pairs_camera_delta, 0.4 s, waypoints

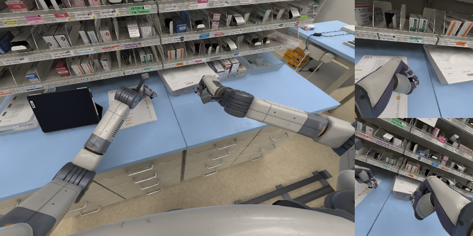R 86 -116 617, -41 16 90, -8 -99 14, 0, tips 21 44 80, 17 46 124, 6 43 75, -10 41 66, -22 39 60. L -122 -125 741, 57 17 80, 52 67 -52, 0, tips 16 -39 123, 16 -55 124, 7 -45 62, -10 -42 56, -22 -42 51. Camera 1365, 0 -62 -79

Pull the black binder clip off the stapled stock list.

R: position x=+0 y=+0 z=+0 rotation rx=+0.0 ry=+0.1 rz=+0.0 thumb thumb_x=+1 thumb_y=+0 thumb_z=+0 index index_x=+0 index_y=+1 index_z=+1 middle middle_x=+0 middle_y=+1 middle_z=+0 ring ring_x=+0 ring_y=+0 ring_z=+1 little little_x=+0 little_y=+0 little_z=+0 | L: position x=+20 y=+70 z=-60 rotation rx=-0.2 ry=-2.6 rz=-3.9 thumb thumb_x=+2 thumb_y=-16 thumb_z=-6 index index_x=+3 index_y=+15 index_z=-6 middle middle_x=+0 middle_y=+0 middle_z=+1 ring ring_x=+0 ring_y=+0 ring_z=+0 little little_x=+0 little_y=+0 little_z=+0
